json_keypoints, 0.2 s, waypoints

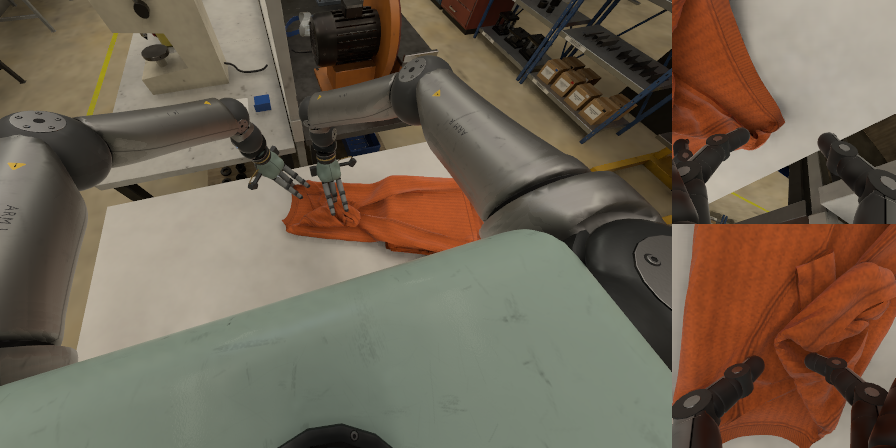R 558 -134 57, -27 -1 -96, -96 -3 27, 36, tips 0 -27 145, 23 100 131, 0 26 147, -23 100 131. L 639 27 96, 11 -18 -98, 74 67 -4, 61, tips 0 40 145, 23 -103 129, 0 -39 147, -23 -103 129. Base. Camera 117 -18 738, 42 -13 -90, -29 -96 0
{"right": {"points": [589.8, -132.5, 173.0, 584.7, -132.7, 49.9, 531.1, -134.4, 64.7], "thumb": [0.0, -27.0, 145.0], "index": [23.0, 100.3, 131.1], "middle": [0.0, 26.3, 146.5], "ring": [-23.0, 100.4, 131.2]}, "left": {"points": [626.2, 48.9, 212.9, 669.3, 54.1, 93.9, 609.2, -0.5, 97.5], "thumb": [0.0, 40.2, 145.0], "index": [23.0, -102.9, 128.8], "middle": [0.0, -38.8, 146.6], "ring": [-23.0, -102.5, 129.3]}, "base": [0.0, 0.0, 0.000]}

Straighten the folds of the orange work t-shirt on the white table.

{"right": {"points": [589.3, -134.6, 189.6, 585.6, -135.0, 66.4, 531.3, -136.7, 80.8], "thumb": [0.0, -27.9, 145.3], "index": [23.0, 102.4, 128.7], "middle": [0.0, 26.3, 146.4], "ring": [-23.0, 102.8, 129.1]}, "left": {"points": [626.1, 49.7, 212.7, 669.8, 54.0, 93.8, 609.0, -0.5, 97.5], "thumb": [0.0, 41.0, 145.0], "index": [23.0, -103.1, 128.5], "ring": [-23.0, -102.5, 129.4]}, "base": [0.2, 0.5, 0.000]}
